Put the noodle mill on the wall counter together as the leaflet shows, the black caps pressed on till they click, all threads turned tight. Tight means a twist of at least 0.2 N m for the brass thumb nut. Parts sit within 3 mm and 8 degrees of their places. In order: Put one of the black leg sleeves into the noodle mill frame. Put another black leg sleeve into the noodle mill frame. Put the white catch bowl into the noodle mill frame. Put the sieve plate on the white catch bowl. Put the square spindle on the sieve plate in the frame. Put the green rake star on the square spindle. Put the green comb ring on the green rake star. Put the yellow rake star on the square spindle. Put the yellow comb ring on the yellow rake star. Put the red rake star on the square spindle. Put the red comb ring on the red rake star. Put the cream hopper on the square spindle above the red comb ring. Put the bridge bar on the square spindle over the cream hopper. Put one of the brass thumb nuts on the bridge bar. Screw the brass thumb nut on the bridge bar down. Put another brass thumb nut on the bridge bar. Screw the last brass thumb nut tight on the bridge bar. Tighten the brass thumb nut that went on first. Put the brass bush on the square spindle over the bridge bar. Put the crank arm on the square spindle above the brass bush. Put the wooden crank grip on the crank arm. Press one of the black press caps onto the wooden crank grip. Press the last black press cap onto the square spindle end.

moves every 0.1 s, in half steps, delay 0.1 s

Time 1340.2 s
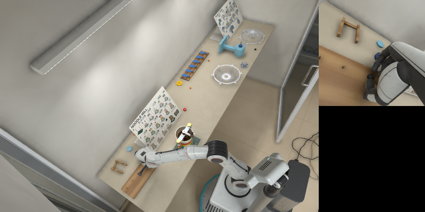C552 R413875409499600500430500572011t524543655i525590657m509562605r486557594l470555584e531765376

Rt500502500i501494500
Ri501494500
Rt500503500i501494500
Rt500504500i500494500
Rt500504500i500494500
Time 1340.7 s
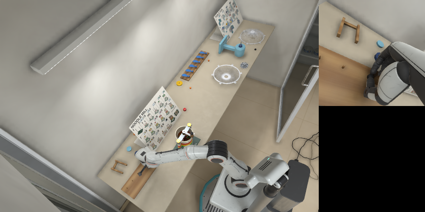C552 R413875409499600500430500572003t524547655i526582657m509562605r486557594l470555584e531765376

Rt500501499i500498498r500500499
Rt501503497i501496496m500500497r500501497l500501498
Ri501497497m500499495r500500496l500500496
Rt501505498i501496498r500500496l501500496
Rm500500495r500500496l501501496
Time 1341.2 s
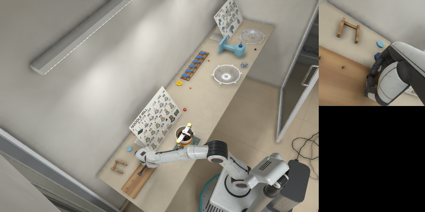C552 R413875409499600500430500572002t525547654i526580656m509561601r486557591l470556581e532765376

Rt500506499i500495499m500500495r500500496l501501497
Rt500506498r500501496l500501497
Rt501507498i501494498m500500496r500501496l500501497
R503498500t501507497m500500496r500501496l500501497
R504484501500498500500
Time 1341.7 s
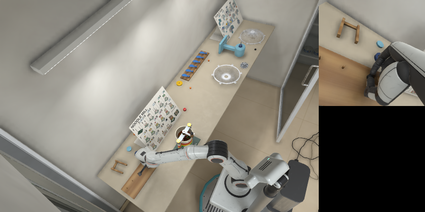C552 R413874409499600500430500572001t524548655i526579657m509561595r486558584l470557576e532765376

R507464504m500501497r499501497l500501497
R523440511500492500500
R539426517500486500500m500502498r499502498l500501498
R549412524500482500500
R556412526499480499500m500502498r500502499
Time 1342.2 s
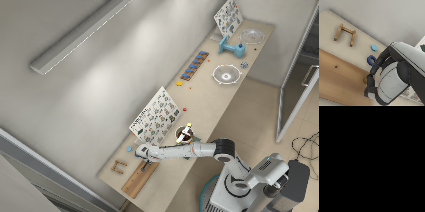C552 R418861412499600500425499566002t524548655i526579657m509563591r486559581l469559573e540761376

R563412530499478499500
R569418532499476499500
R576422536499474499500
R583432538499472499500
R587444542499470499500
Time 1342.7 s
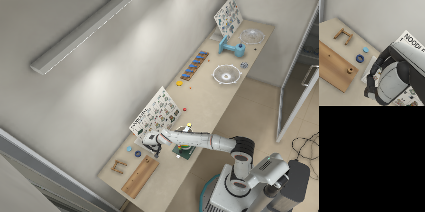C552 R436839420499600500412499547003t524548655i526579657m509564589r486560580l469559572e561756374

R593452544500470497500
R594458546500470497500
R593460544499470499500
R594460546499470499500
R596460544500470497500
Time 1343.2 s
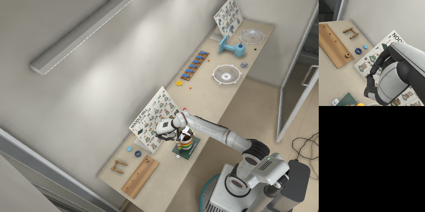C552 R460827432498600500402498520003t524548655i526579657m509564589r486560580l469559572e575756368

R597460546498468496500
R593462544498470496500
R584468542497474497500
R570476534497478497500
R541498520498486496500
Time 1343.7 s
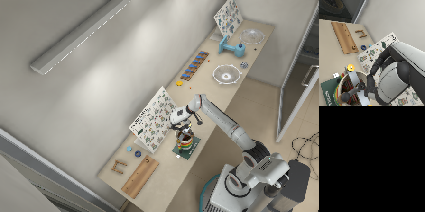C552 R484817444497600500400497493003t524548655i526579657m509564589r486560580l469559572e574756365

R514520508
R501522501
R501508501498500496500
R503500500
hold
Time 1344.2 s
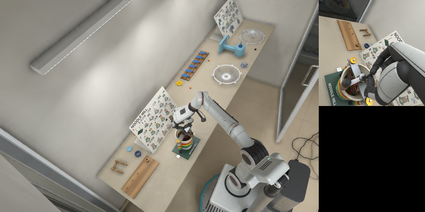C552 R487819446500600500401500489003t524548655i526579657m509564589r486560580l469559572e573756367

hold
hold
hold
R499500499
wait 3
R503502491499500501500
R504506484497500500500
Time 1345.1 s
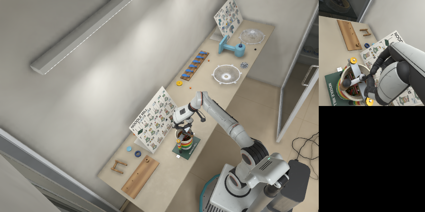C552 R487819445500600500401500489003t524548655i526579657m509564589r486560580l469559572e573756367

R504508484496500499500
R503510489
R501512496497500500500
R501510499
R500506500
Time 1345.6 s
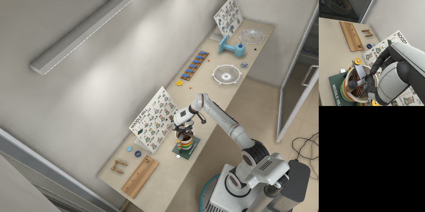C552 R488822442500600497401500489003t524548655i526579657m509564589r486560580l469559572e573756366

Rt501505498i501497499m500499501l501500501
Ri500497499m500499503r500500502l501499502
Rm500499504r500499503l501499503
hold
hold
